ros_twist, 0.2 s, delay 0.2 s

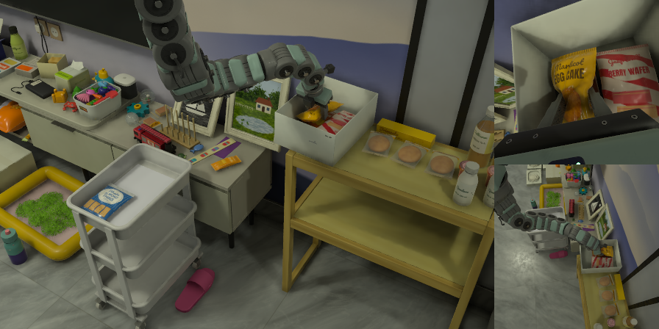R 704 24 784, 40 17 -90, 20 -97 -9, 46. Base. Camera -508 -979 1843, 51 58 -64, 74 -67 -2

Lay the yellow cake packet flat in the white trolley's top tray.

twist: {linear: {x: 0.000, y: 0.002, z: 0.003}, angular: {x: 0.00, y: 0.00, z: 0.00}}
gripper: {position: 0.042}
cmd_vel: {linear: {x: 0.000, y: 0.000}, angular: {z: 0.00}}
